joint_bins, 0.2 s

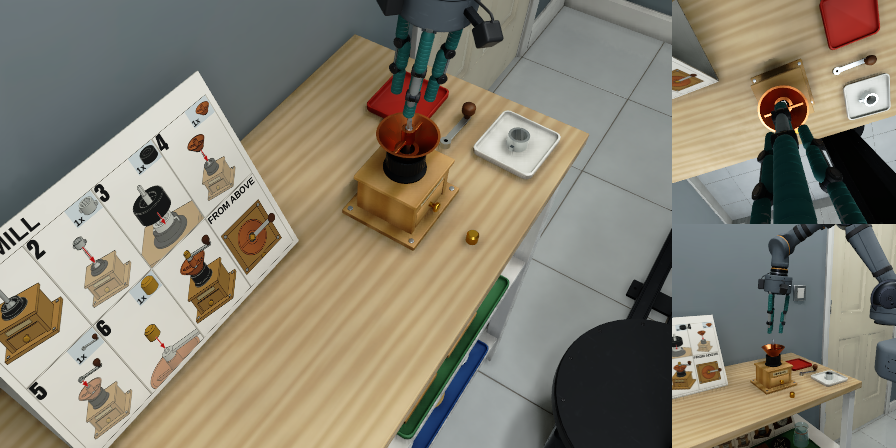R joints -7 -26 22 98 -17 63 -7, 545 231 226, 9 6 -99, 38 -92 -2, 38. Torso joints 777. Camera 220 864 864, 35 -49 -80, -82 -58 -1

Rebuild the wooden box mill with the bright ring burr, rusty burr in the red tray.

121 135 145 115 125 139 145 76 128
